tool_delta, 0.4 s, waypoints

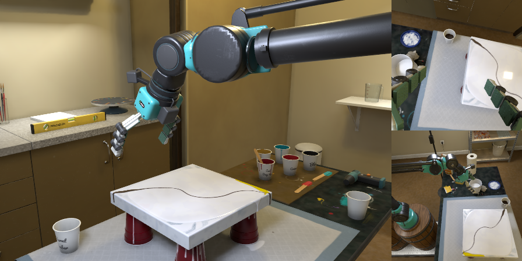R -127 237 760, -38 84 40, 72 0 69, 116. Camera 616, 0 25 97, 100 0 0

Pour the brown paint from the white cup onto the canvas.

R527470595500500500500
